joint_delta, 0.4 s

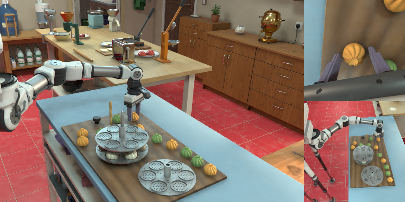R joints -47 93 100 62 83 82 52, 865 177 31, -1 0 -100, -92 -38 1, 60. Torso joints 659. Base. Camera 68 -922 706, 58 71 -40, 78 -62 4

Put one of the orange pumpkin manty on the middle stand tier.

R500500500500500501500484 B500500500
